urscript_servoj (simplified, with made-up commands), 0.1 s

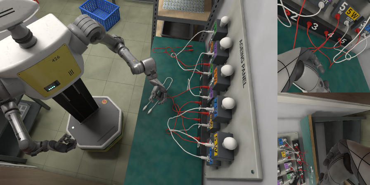R joints -41 12 4 125 97 -64 50, 265 -158 868, 14 94 32, 70 13 -70, 10, tips 17 32 122, 18 70 123, 7 47 80, -11 43 71. L joints -19 31 2 135 37 -58 90, 468 322 938, 42 -80 -43, -69 -59 42, 10, tips 17 -32 122, 18 -70 123, 7 -47 80, -11 -43 71. Torso joints 796. Base. Camera 693 -6 1868, -34 29 -90, 69 72 -2
right: servoj([-0.7118, 0.2107, 0.0667, 2.1871, 1.6890, -1.1240, 0.8706])
right: rq_move(230)
right: set_thumb([0.017, 0.032, 0.122])
right: set_index([0.018, 0.070, 0.123])
right: set_middle([0.007, 0.047, 0.080])
right: set_ring([-0.011, 0.043, 0.071])
left: servoj([-0.3378, 0.5358, 0.0395, 2.3623, 0.6539, -1.0166, 1.5795])
left: rq_move(230)
left: set_thumb([0.017, -0.032, 0.122])
left: set_index([0.018, -0.070, 0.123])
left: set_middle([0.007, -0.047, 0.080])
left: set_ring([-0.011, -0.043, 0.071])
set_torso([0.796])
set_base([0.000, 0.000, 0.0000])

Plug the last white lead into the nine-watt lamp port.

right: set_ring([-0.011, 0.044, 0.071])
left: servoj([-0.3660, 0.5935, 0.0082, 2.3465, 0.6899, -0.9336, 1.4289])
set_base([0.000, 0.000, -0.0001])
